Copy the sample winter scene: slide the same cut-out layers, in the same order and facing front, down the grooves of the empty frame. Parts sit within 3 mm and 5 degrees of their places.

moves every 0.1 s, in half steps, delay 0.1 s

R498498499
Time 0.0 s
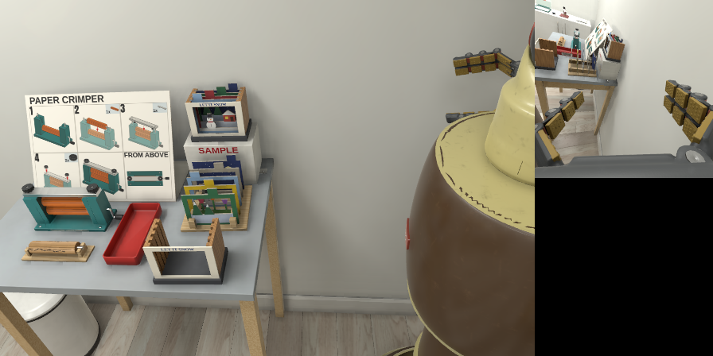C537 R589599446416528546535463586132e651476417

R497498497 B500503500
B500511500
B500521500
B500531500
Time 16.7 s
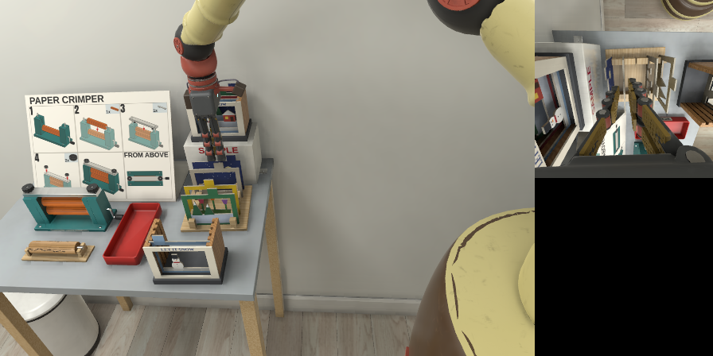C537 R456636458500600500496500400016e513511389

R498528499502500501484
R501518496
R503504497
R503498497
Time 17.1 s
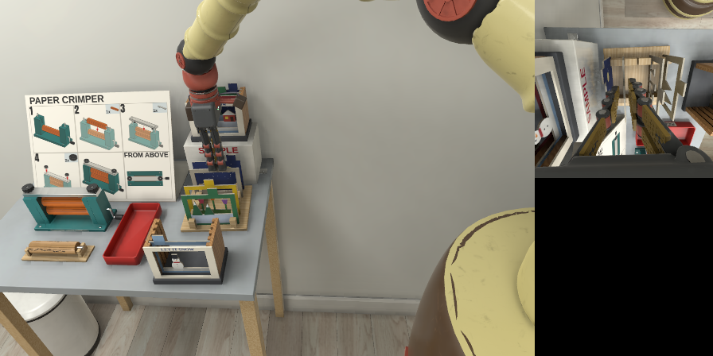C537 R456642458500600501496501400015e512514390

hold
hold
hold
hold
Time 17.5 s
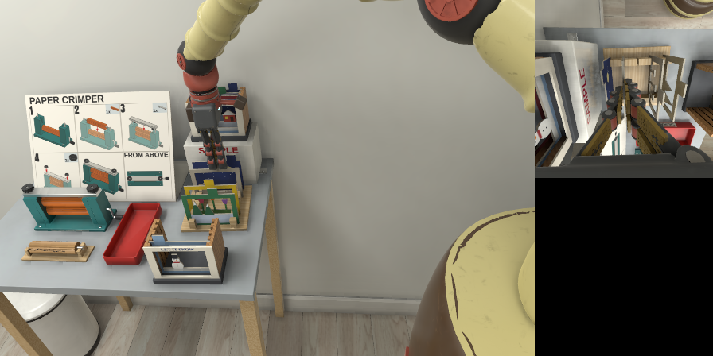C537 R456642458500600501496501400002e512514390

hold
R503476497
R503454497
R501422498
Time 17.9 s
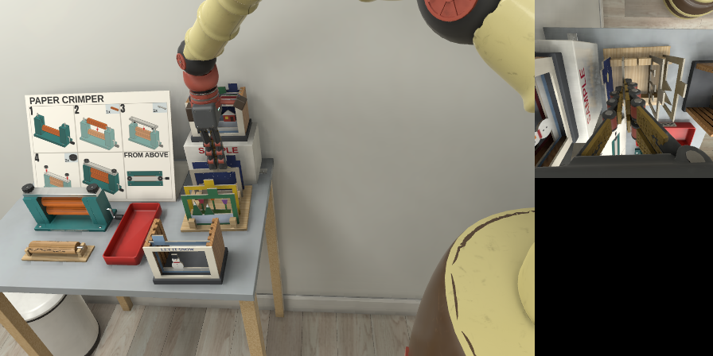C537 R456640458499600501496501400002e513511389

R503404497
R501392498
R501394496
R499406489498510499500
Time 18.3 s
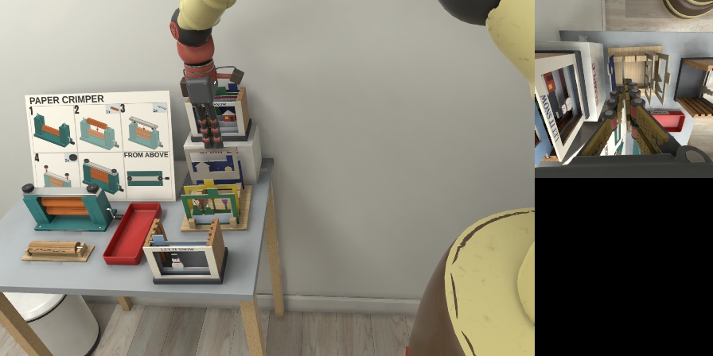C537 R456621458499600502496502400002e516498385

R498422480500524500500
R496446465500544500500
R493468450500560500500
R492486441500570500500
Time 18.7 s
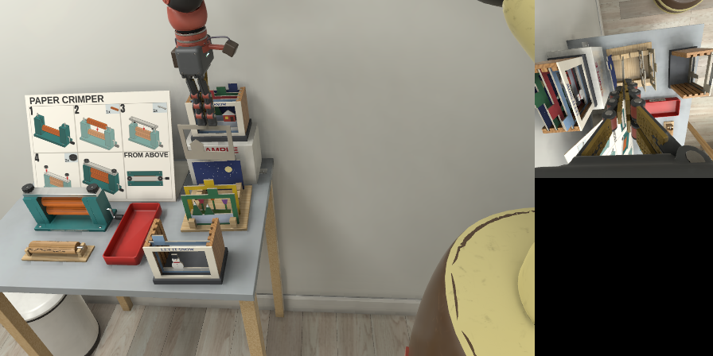C537 R455607453499600502473501404002e517489379

R491492440502574501500
R489496438500576503500
R488496440500576503500
R488496440499576502500
